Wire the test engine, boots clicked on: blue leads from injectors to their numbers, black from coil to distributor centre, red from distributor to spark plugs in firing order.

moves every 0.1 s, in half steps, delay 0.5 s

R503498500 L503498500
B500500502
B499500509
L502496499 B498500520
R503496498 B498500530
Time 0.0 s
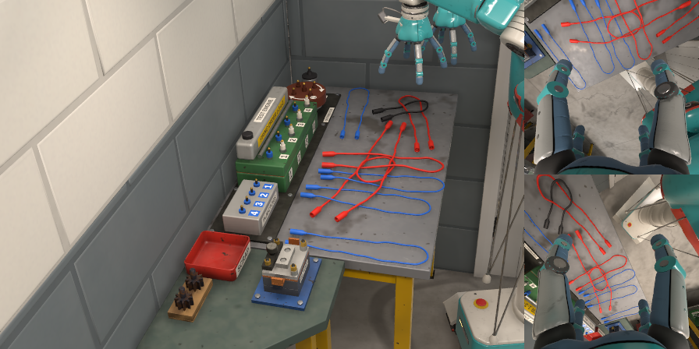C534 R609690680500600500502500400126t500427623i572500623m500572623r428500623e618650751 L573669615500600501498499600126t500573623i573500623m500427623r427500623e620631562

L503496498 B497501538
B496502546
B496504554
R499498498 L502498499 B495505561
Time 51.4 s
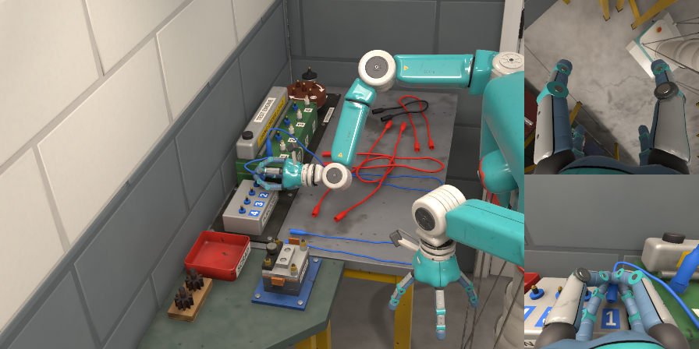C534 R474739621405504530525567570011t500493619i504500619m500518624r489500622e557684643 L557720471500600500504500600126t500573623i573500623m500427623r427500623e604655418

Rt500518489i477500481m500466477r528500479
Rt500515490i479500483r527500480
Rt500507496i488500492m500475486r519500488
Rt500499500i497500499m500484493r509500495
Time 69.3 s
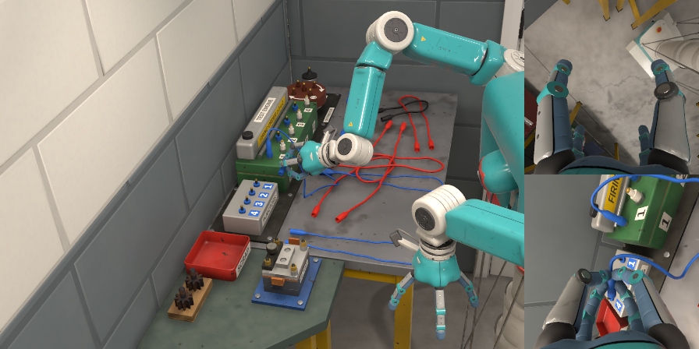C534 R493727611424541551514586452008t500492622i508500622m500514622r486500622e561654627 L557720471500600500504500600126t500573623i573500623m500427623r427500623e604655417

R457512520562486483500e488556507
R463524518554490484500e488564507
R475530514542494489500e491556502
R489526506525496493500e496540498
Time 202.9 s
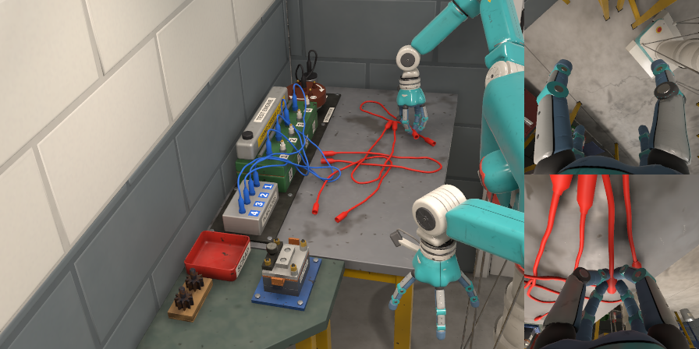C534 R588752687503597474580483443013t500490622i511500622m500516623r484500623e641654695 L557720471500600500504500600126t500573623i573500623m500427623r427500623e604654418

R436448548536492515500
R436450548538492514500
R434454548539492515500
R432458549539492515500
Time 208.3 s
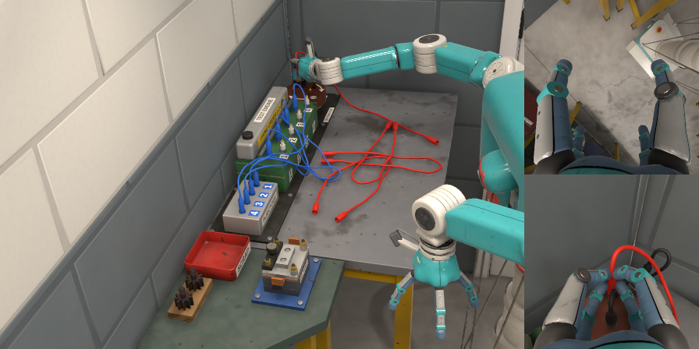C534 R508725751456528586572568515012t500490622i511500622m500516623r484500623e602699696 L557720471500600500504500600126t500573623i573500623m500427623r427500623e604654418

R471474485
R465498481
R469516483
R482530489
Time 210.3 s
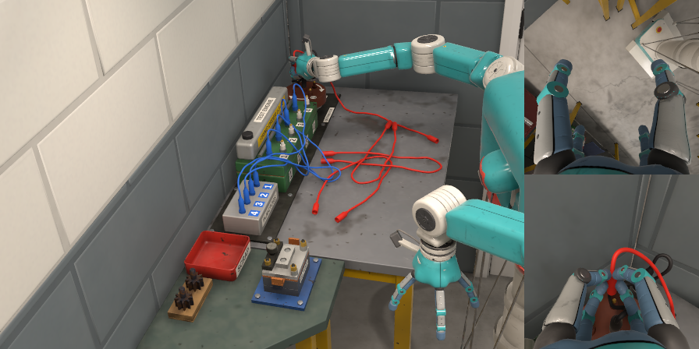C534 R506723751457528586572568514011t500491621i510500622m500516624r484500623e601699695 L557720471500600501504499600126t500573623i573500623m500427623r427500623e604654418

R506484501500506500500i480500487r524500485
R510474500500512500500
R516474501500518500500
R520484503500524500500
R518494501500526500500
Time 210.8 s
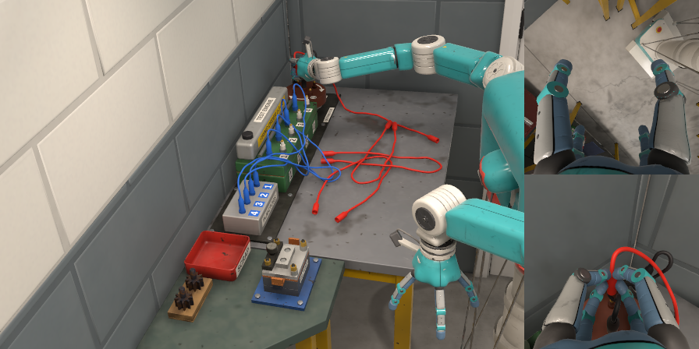C534 R507725752456528586572568515012t500490622i511500622m500516624r485500624e601699695 L557720471500600500504500600126t500573623i573500623m500427623r427500623e604654418

R516502498500524500500
R508516497500514500500
R499526498
R496520498
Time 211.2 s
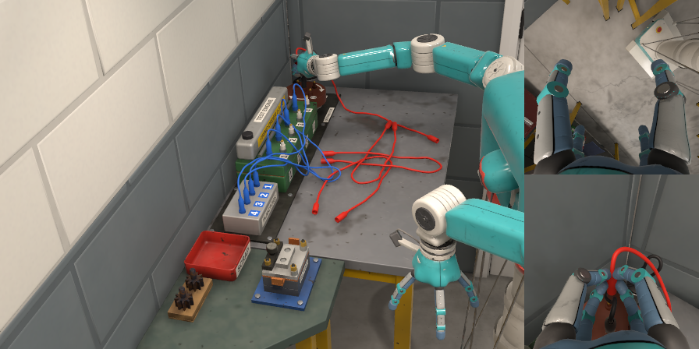C534 R509721752463528589573568509012t500490622i511500622m500516624r485500624e600698695 L557720471500600500504500600126t500573623i573500623m500427623r427500623e604654418

hold
R502496499
hold
hold
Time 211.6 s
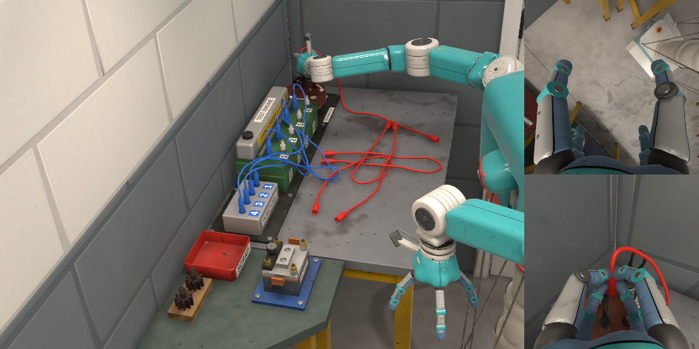C534 R512722752478528593573568497012t500490622i511500622m500516624r485500624e595700692 L557720471500600500504500600126t500573623i573500623m500427623r427500623e604654418

R500498500
R500506500
R499514498500496500500
R495512496500488500500
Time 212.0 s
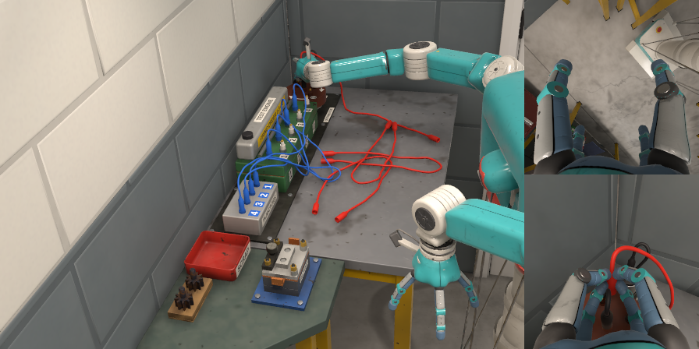C534 R511725752478528593573568497012t500490622i510500622m500516624r485500624e594701691 L557720471500600500504500600126t500573623i573500623m500427623r427500623e604654418

R490506497500480500500
R490500497500476500500
R490498497500474500500
R492498499500476500500
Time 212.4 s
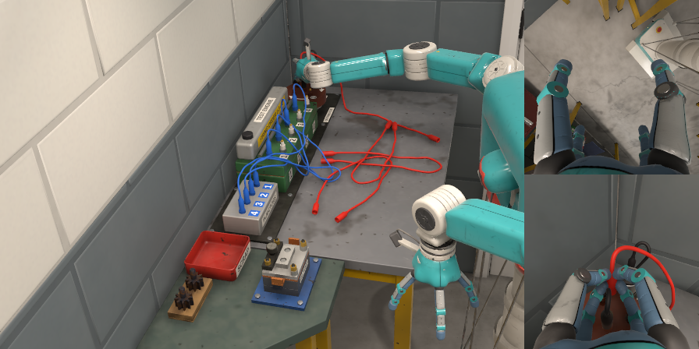C534 R511726752478528593573568497012t500490622i510500622m500516624r485500624e594702691 L557720471500600500504500600126t500573623i573500623m500427623r427500623e604654418

R492498499500480500500
R497498500500492500500
R506496501500504500500
hold
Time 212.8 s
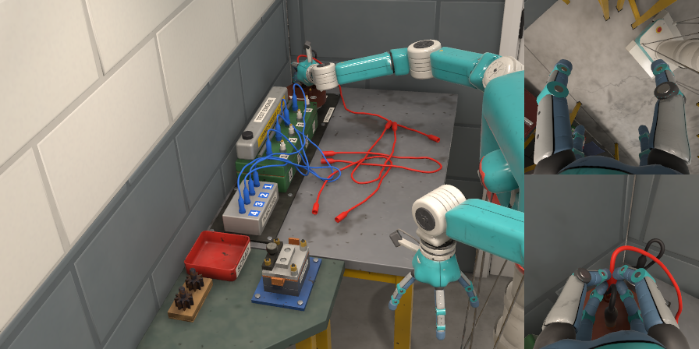C534 R508728751464528589573568508012t500490622i510500622m500516624r485500624e598702693 L557720471500600500504500600126t500573623i573500623m500427623r427500623e604654418

hold
hold
R500500500500500503500
R499506498
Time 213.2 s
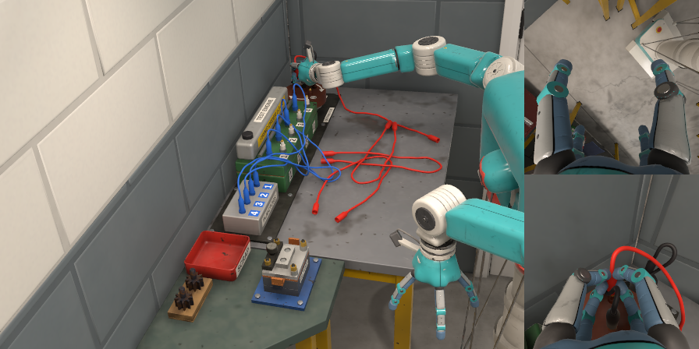C534 R507728751455528585572568516012t500490622i510500622m500516624r485500624e602700695 L557720471500600500504500600126t500573623i573500623m500427623r427500623e604654418

R499510498
R500510500
R502514499
R502520499t500515490i478500484m500472482r527500482
R499518498t500517489i475500482m500470479r529500480
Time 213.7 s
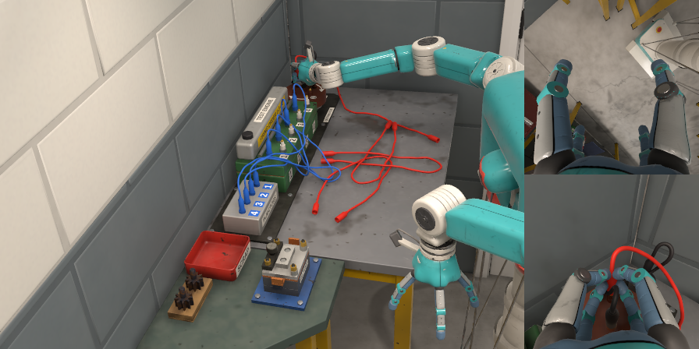C534 R507728751456528586572568515012t500490622i510500622m500516624r485500624e602701695 L557720471500600500504500600126t500573623i573500623m500427623r427500623e604654418

Rt500519487i473500479m500467476r532500477
hold
hold
R500524500500500500500
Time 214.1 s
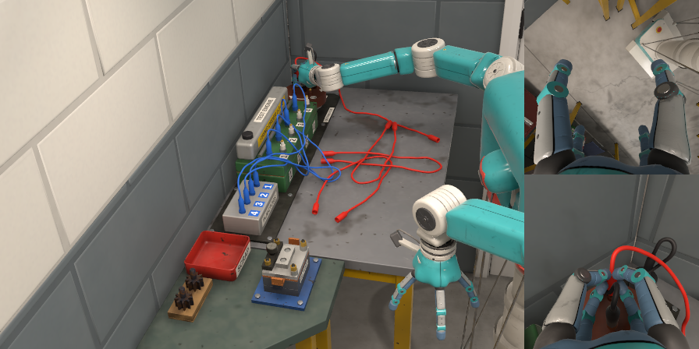C534 R507730750456527586571569515012t500490622i510500622m500516624r485500624e601702695 L557720471500600501504499600126t500573623i573500623m500427623r427500623e604654418

R500538500501500502500
R499552498500500500500
R499562498500498497500
R498562501
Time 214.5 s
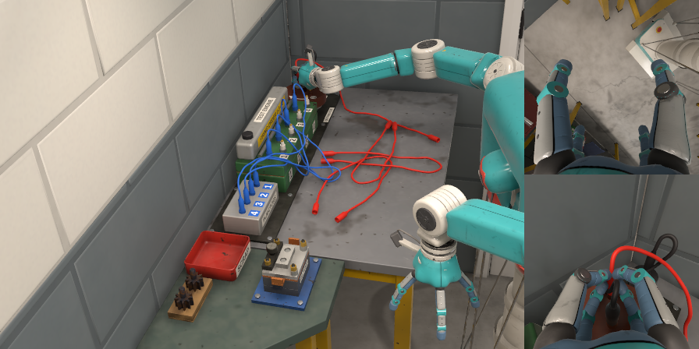C534 R507731750456527586571569515011t500491621i510500622m500516624r485500624e601702695 L557720471500600501504499600126t500573623i573500623m500427623r427500623e604654418

R497554502
R497526502
R497502502494500495500
R497494502
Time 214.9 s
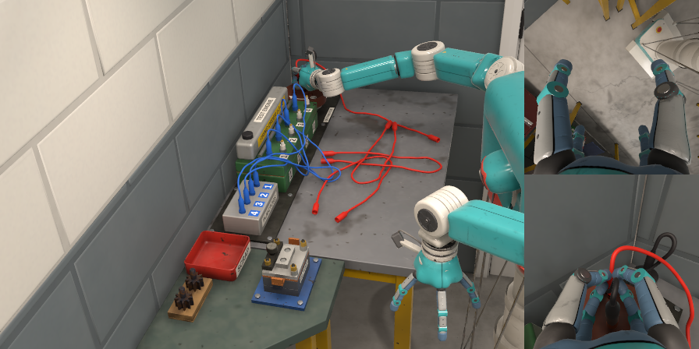C534 R508732750456523587569570517011t500491621i510500622m500516624r485500623e600704694 L558720470500600501504499600126t500573623i573500623m500427623r427500623e604654418

R497490502
R498488501
hold
hold
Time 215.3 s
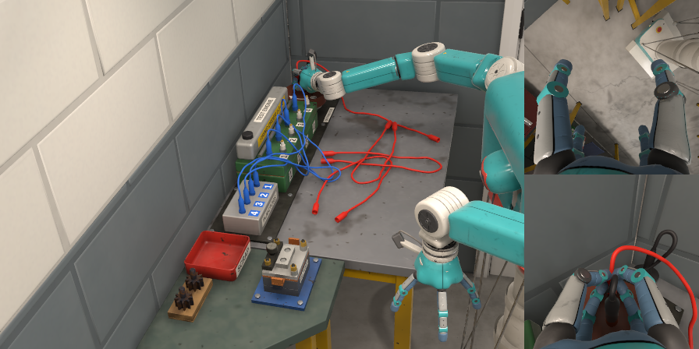C534 R508733750455522587569570518011t500491621i510500622m500516624r485500624e601705694 L558720470500600501504499600126t500573623i573500623m500427623r427500623e604654418

hold
R498488501
R498486501
hold
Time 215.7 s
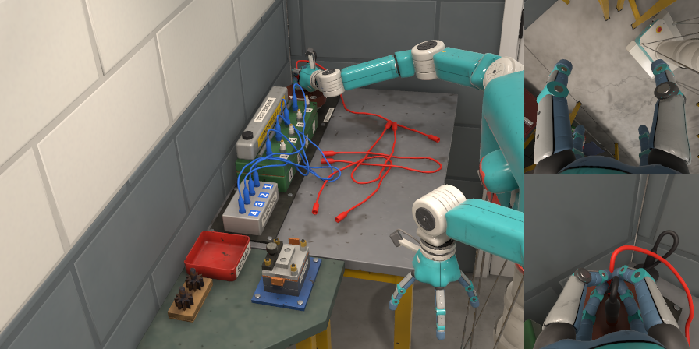C534 R508732750456525586571569517011t500492621i510500621m500516624r485500624e602703695 L557720471500600500504500600126t500573623i573500623m500427623r427500623e604654418

hold
R498488501t500514490i477500483m500470479r529500479
Rt500502497i491500493m500485490r514500490
Rt500487502i510500501m500503498r496500498
R502486499t500482502i516500501m500510499r489500499
R504480489t500481503i518500502m500511500r488500500
R511478479t500490502i513500502m500510501
R519456465t500498501i505500501m500504501
R526432458t500501500m500501500r499500500
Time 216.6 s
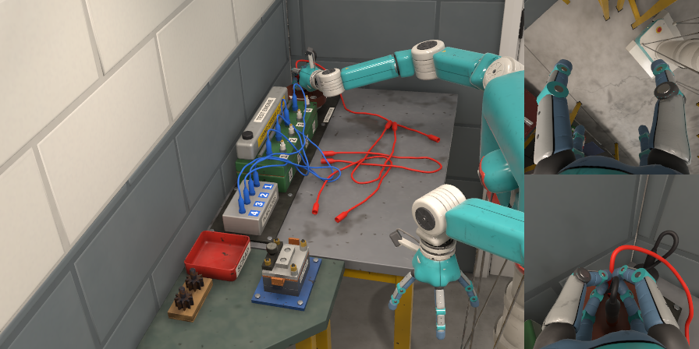C534 R508732750456525586571569516012t500491620i511500621m500516624r485500623e602703695 L557720471500600500504500600126t500573623i573500623m500427623r427500623e604654418

R532416450497502500500i499500500
R541418449492502496500r501500500
R563446447486500491500
R583480447479500489500
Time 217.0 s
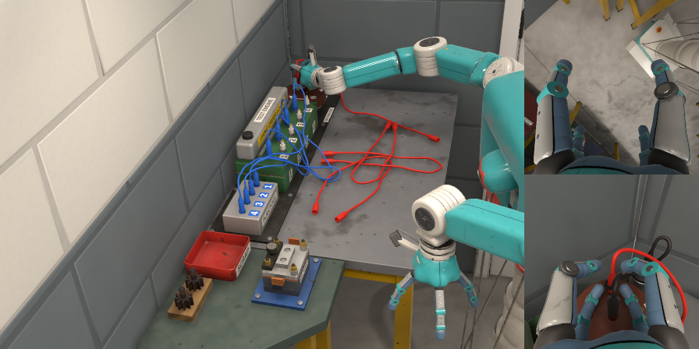C534 R509728747456525586571569517041t500472623i527500623m500526623r474500623e603701696 L557720471500600500504500600126t500573623i573500623m500427623r427500623e604654418

R591504451472500486500
R591514454467500483500
R587520456463500481500
R586522457460502480500
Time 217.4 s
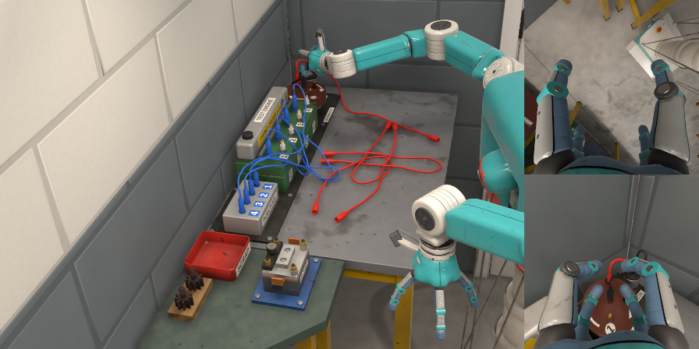C534 R517712736456529585572568514039t500474623i527500623m500526623r473500623e610691700 L557720471500600500504500600126t500573623i573500623m500427623r427500623e604654418

R583524460460502480500
R582526463459502479500
R581526464457500480500
R578526464456500478500
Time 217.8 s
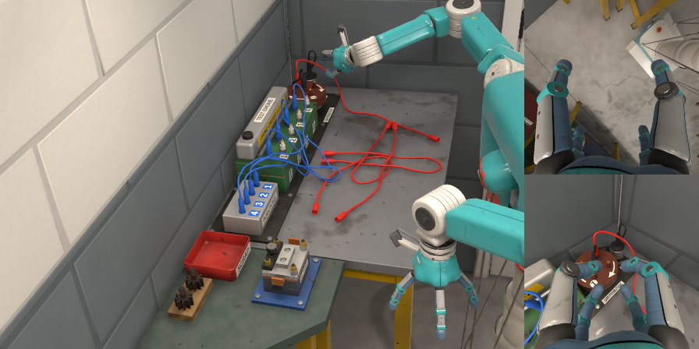C534 R536714725460551576579561500039t500474623i526500623m500527623r474500623e625675702 L557720471500600500504500600126t500573623i573500623m500427623r427500623e604654418

R578528464456502478500e535460473
R576532465456502478500
R576534465459500479500
R578536464460500480500
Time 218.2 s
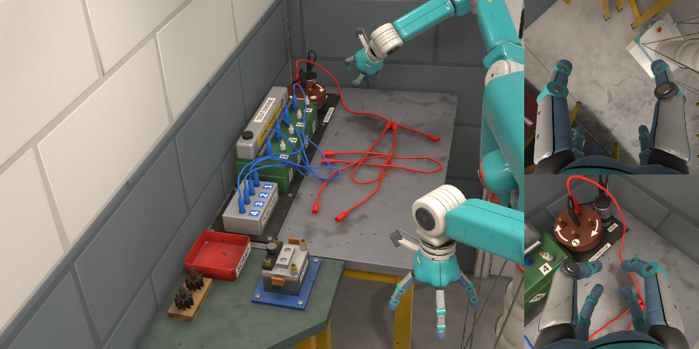C534 R554720716471576557587546484039t500474623i526500623m500527623r474500623e636658697 L557720471500600500504500600126t500573623i573500623m500427623r427500623e604654418

R578540464460500480500
R578544464461500479500
R575548463464500482500
R573554464468502484500
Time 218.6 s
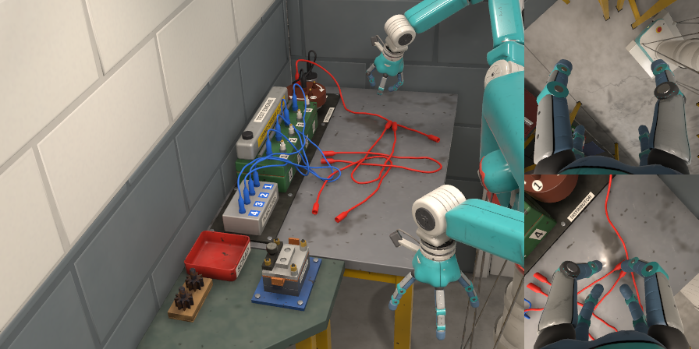C534 R571728707484594530593524472039t500474623i526500623m500527623r474500623e644647690 L557720471500600500504500600126t500573623i573500623m500427623r427500623e604654418

R564560469475500487500
R551562474480500490500e497528520
R532550483487500492500e499532521
R516534491494500495500e495526516
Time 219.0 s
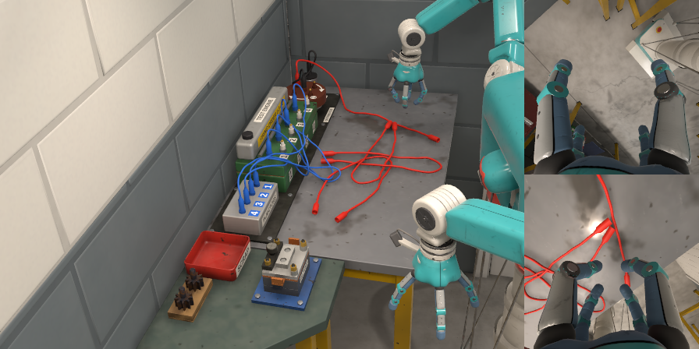C534 R588738698499600501595502468039t500474623i526500623m500527623r474500623e648645688 L557720471500600500504500600126t500573623i573500623m500427623r427500623e604654418

R505516496
R502504499
hold
hold
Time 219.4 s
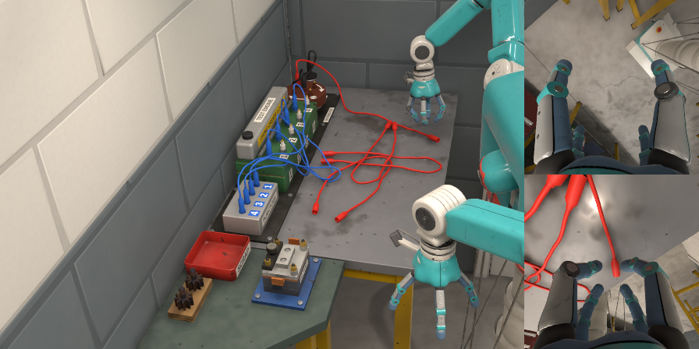C534 R601751692507598483594488469039t500474623i526500623m500527623r474500623e649648690 L557720471500600500504500600126t500573623i573500623m500427623r427500623e604654418

R503510498504500502500
R505524494509498506500
R507532492
R506530495505500504500
R503522498
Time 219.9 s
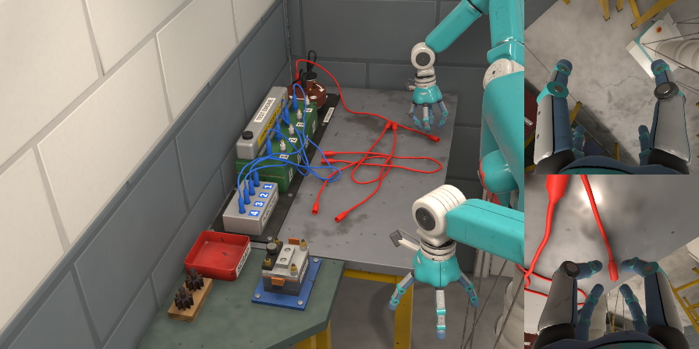C534 R602755691509598482594486469039t500474623i526500623m500527623r474500623e648651692 L557720471500600500504500600126t500573623i573500623m500427623r427500623e604654418

R502512499
R500504500
hold
hold
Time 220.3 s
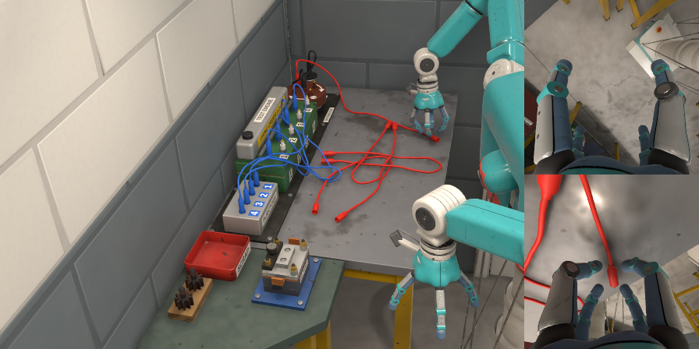C534 R603759690507599486595489469039t500474623i526500623m500527623r474500623e647652693 L557720471500600500504500600126t500573623i573500623m500427623r427500623e604654418

R502502499t500504500i495500500m500495500r505500500
hold
R502504499t500504500m500495500r505500500
Rt500504500i496500500m500495500r505500500
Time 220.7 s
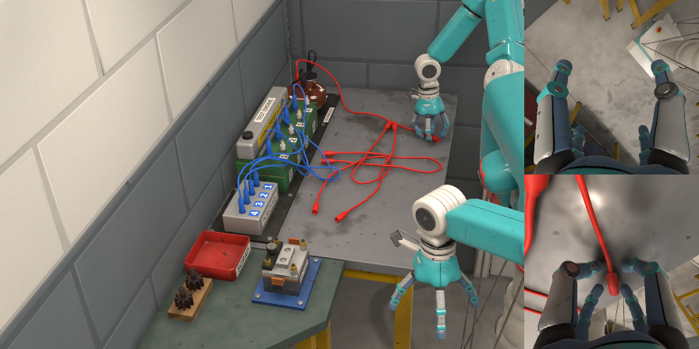C534 R603763690506599488595491469039t500474623i526500623m500527623r474500623e646653694 L557720471500600501504499600126t500573623i573500623m500427623r427500623e604654418

Rt500504501i496500501m500495500r505500500
Rm500495500r505500500
Rt500504501i496500501m500495500r505500500
Rt500505500i495500500m500500499r500500499
Rt500505500i495500500m500500499r500500499
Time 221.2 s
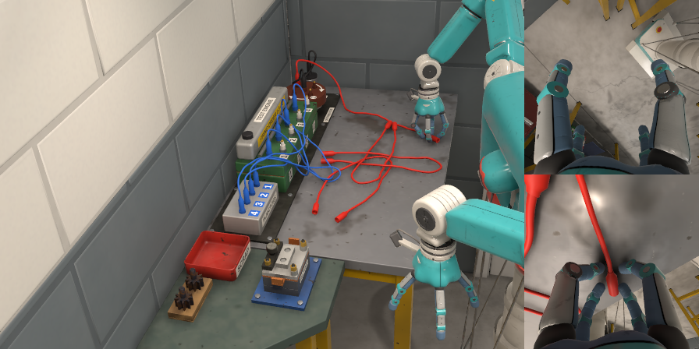C534 R603763690505599488595491469031t500478623i522500623m500522623r478500623e645653694 L557720471500600500504500600126t500573623i573500623m500427623r427500623e604654418

Rt500499500i495500500
Rt500498500i495500500
Rt500507497i490500495m500487495r512500495
Rt500516491i479500486m500476487r523500487
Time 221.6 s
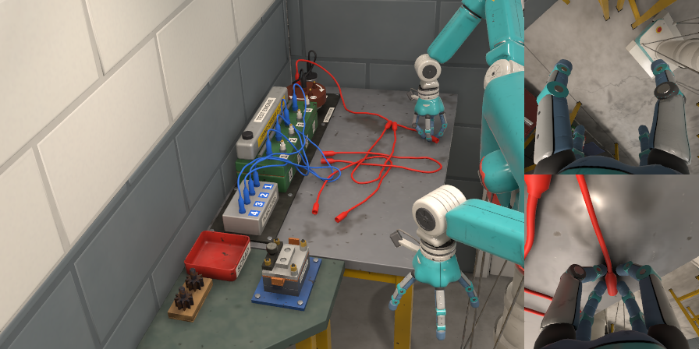C534 R603763690505599488595491469023t500482623i518500623m500519624r482500624e645653694 L557720471500600501504499600126t500573623i573500623m500427623r427500623e604654418

Rt500522486i472500478m500470480r531500479
hold
Rt500519488r529500481
R502496499
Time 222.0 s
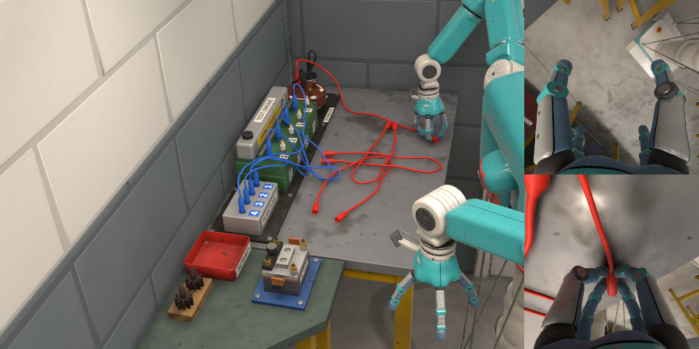C534 R603763690505599488595491469021t500485623i513500623m500520623r481500623e645653694 L557720471500600500504500600126t500573623i573500623m500427623r427500623e604654418

R502484499m500473482
R498468501501498502500t500517490i476500483m500476485r525500485
R484448505503496508500t500513493i481500488m500481489r521500489
R466434508505494514500
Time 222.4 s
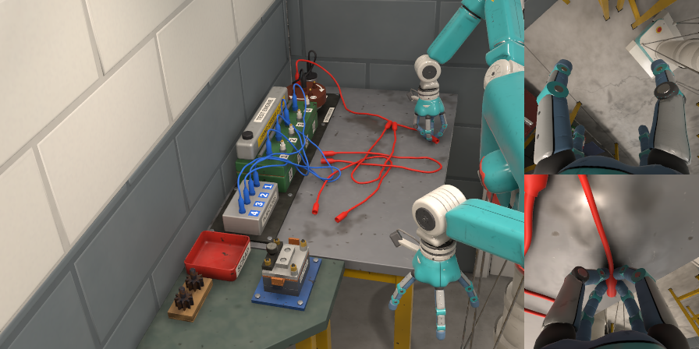C534 R603763690506599488595491469014t500488621i511500622m500516622r484500622e645654694 L557720471500600500504500600126t500573623i573500623m500427623r427500623e604654418

R448432514511492522500i481500487
R435436517515490526500m500480489r521500488
R429440519517488529500
R427446520520486533500
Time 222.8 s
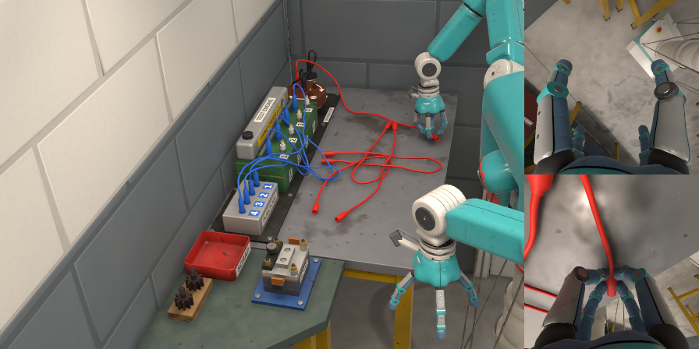C534 R603760690505599488595491469014t500488622i511500622m500516622r484500622e647652693 L557720471500600500504500600126t500573623i573500623m500427623r427500623e604654418

R428452517522484536500
R428456517525484536500
R429458519528486537500
R429460519528486537500
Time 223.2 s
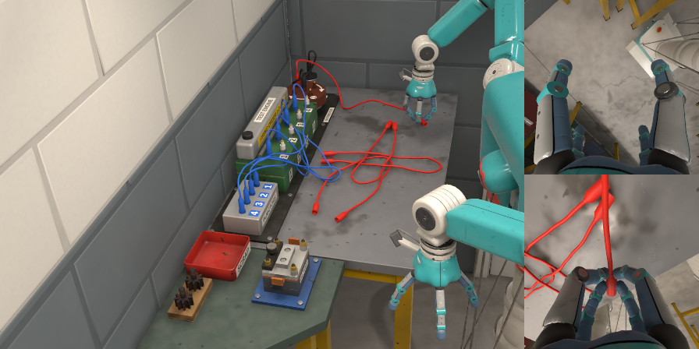C534 R592746692491600495597507475014t500488622i511500622m500516622r484500622e652647689 L557720471500600500504500600126t500573623i573500623m500427623r427500623e604654418

R431462518529486535500
R431464518532486536500
R429466519532488536500
R427466520534488535500
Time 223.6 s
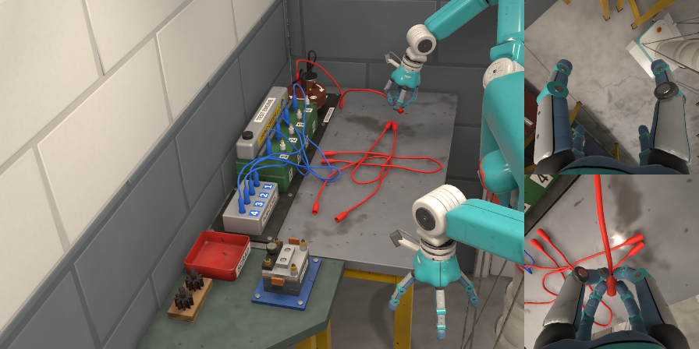C534 R575736697466594509593535490014t500488622i511500622m500516622r484500622e654646687 L557720471500600500504500600126t500573623i573500623m500427623r427500623e604654418

R425468520535490533500
R422468519535492533500
R419468522534492532500
R416472521533492530500
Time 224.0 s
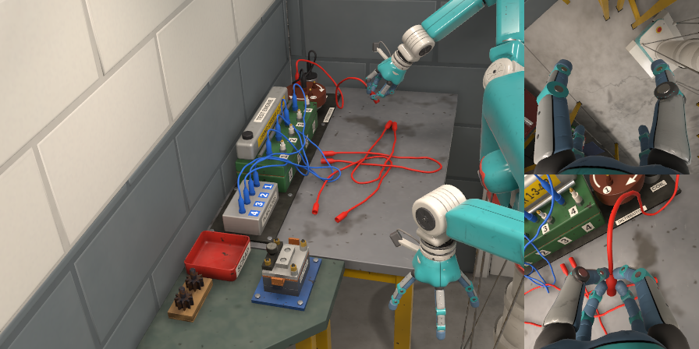C534 R559727701441577524581558509014t500488622i511500622m500516622r484500622e652647689 L557720471500600500504500600126t500573623i573500623m500427623r427500623e604654418

R413478521532494529500
R411484522529496525500t500516490i478500484m500477486r524500485
R419498522524498522500t500515492i479500486m500479488r523500487
R431514518519500518500t500517490i477500483m500476485r525500484
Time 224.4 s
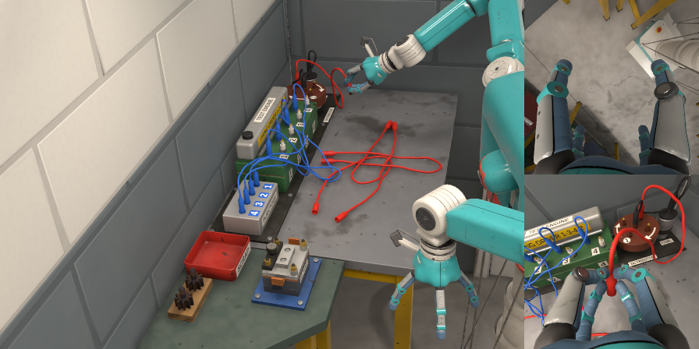C534 R542720706423553535563571531014t500488622i511500622m500516622r484500622e646656695 L557720471500600500504499600126t500573623i573500623m500427623r427500623e604654418

R456524511513500510500t500519488i474500481m500474483r528500482
R481526505506500505500t500514492i480500487m500480489r521500488e470522500
R498514501504500502500
R502502499
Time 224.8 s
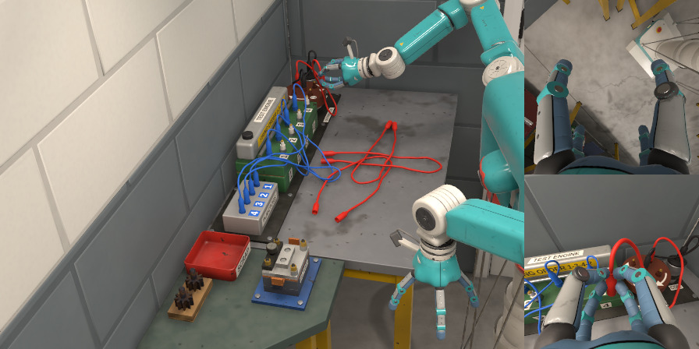C534 R523715710413527541546573550014t500488622i511500622m500516622r484500622e632666700 L557720471500600500504500600126t500573623i573500623m500427623r427500623e605654418

hold
hold
R504504499498500497500
R506512498497500492500
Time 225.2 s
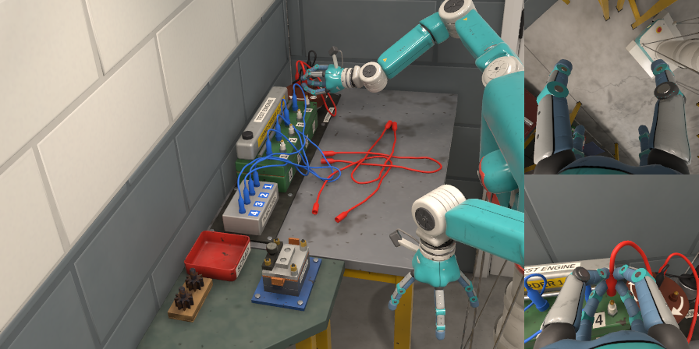C534 R512720713411515543540571558014t500488622i511500622m500516622r484500622e621675701 L557720471500600500504500600126t500573623i573500623m500427623r427500623e605654418

R504516499
R503516500
R501516502
R500514500
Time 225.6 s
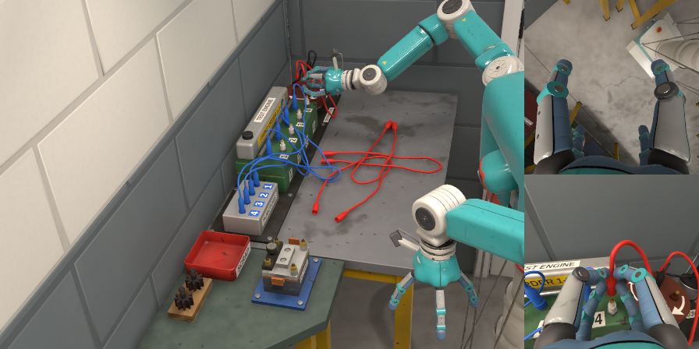C534 R512721713411515543540571558014t500488622i511500622m500516622r484500622e621675701 L557720471500600500504500600126t500573623i573500623m500427623r427500623e604654418

R502514499
R501520502t500516490i477500484m500477486r524500485
R501518502t500518489i475500482m500475484r527500483
Rt500520487i472500479m500472481r529500480
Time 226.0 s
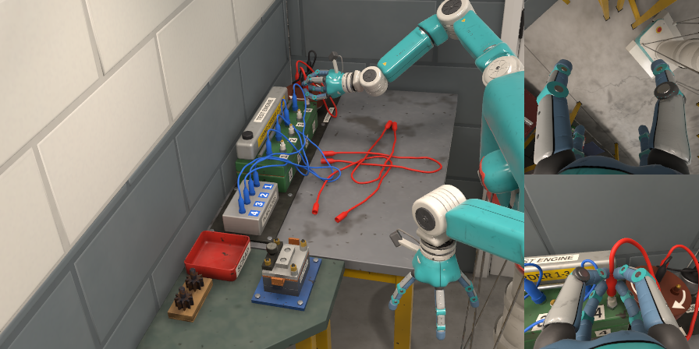C534 R513724713411518543542570557014t500488622i511500622m500516622r484500622e621676701 L557720471500600500504500600126t500573623i573500623m500427623r427500623e604654418

hold
hold
R500524500498500497500
R500536500496500495500
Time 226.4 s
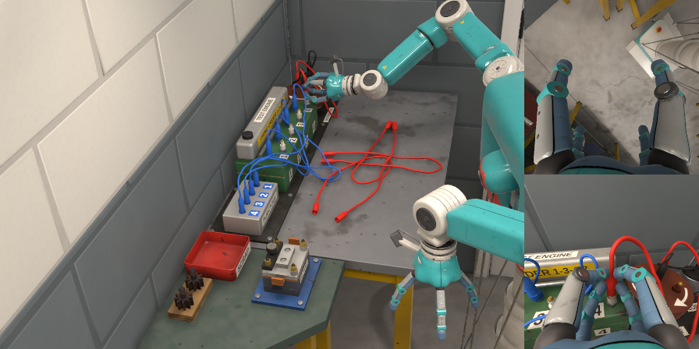C534 R513727713411517543542570558014t500488622i511500622m500516622r484500622e620677701 L557720471500600501504499600126t500573623i573500623m500427623r427500623e604654418

R500546500497500492500
R500556500
R501550502
R501544502
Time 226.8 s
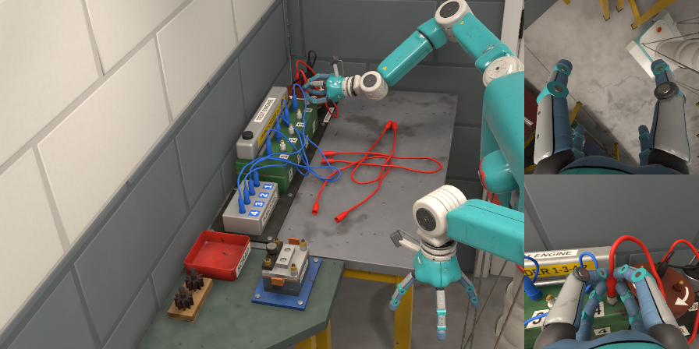C534 R513727713411517543541570558013t500489622i511500622m500515622r484500622e620677701 L557720471500600501504499600126t500573623i573500623m500427623r427500623e604654418

R500524503494498489500
R500502503
R501494502
R501490502
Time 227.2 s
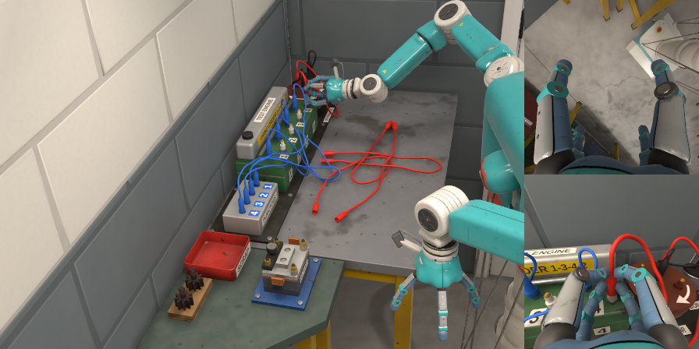C534 R513729713411516544541570558013t500488622i511500622m500515622r484500622e618679701 L558720470500600501504499600126t500573623i573500623m500427623r427500623e604654418

hold
Rt500514492i480500487m500479488r522500488
Rt500515491i478500485m500477486r524500486
Rt500517489i475500482m500474483r527500483
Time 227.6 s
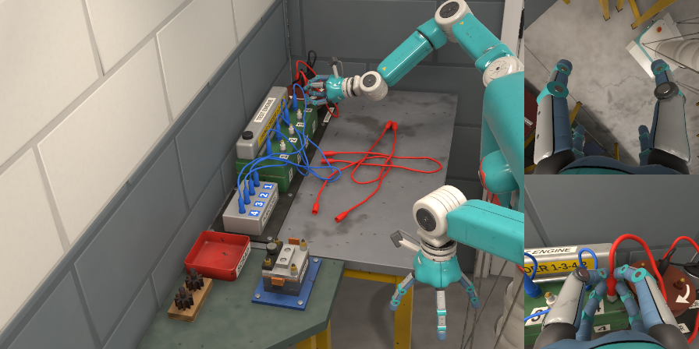C534 R513728713412520542543570557013t500489622i511500622m500516622r484500622e619678701 L557720471500600500504500600126t500573623i573500623m500427623r427500623e604654418

R498490501t500519487i472500479m500472481r529500480
hold
R500488500
hold
hold
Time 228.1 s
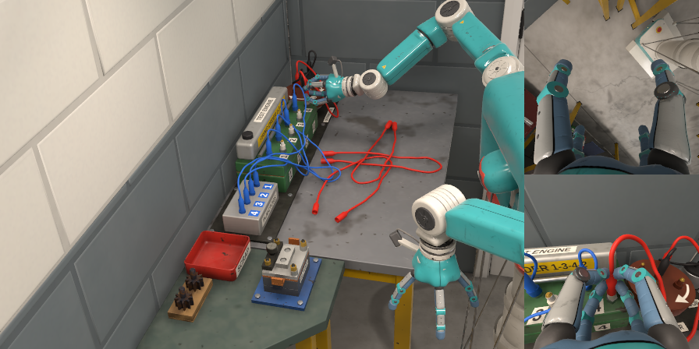C534 R513728713412521542544570557013t500489622i511500622m500516622r484500622e620677701 L557720471500600500504500600126t500573623i573500623m500427623r427500623e604654418

hold
Rt500516490i476500483m500475484r526500483
R501490502t500504496i490500493m500488493r513500493
Rt500490501i509500500m500504500r496500500
R504488499t500485501i515500501m500510501r490500501
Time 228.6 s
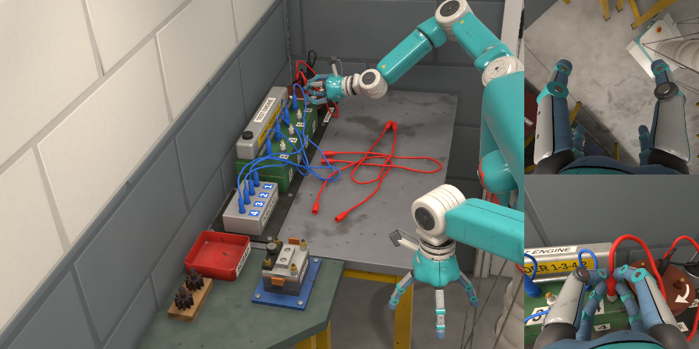C534 R513728713412522542544570557013t500489622i511500622m500516622r484500622e620677701 L557720471500600500504500600126t500573623i573500623m500427623r427500623e604654418

R509484496t500485502i517500502m500511502r489500501
R517492492t500492501i512500502m500509501r491500500
R522490489i505500501m500504500r497500500
R528486487i501500500m500501500
R535474483t500501500i499500500
R543462480r501500500
R546458478
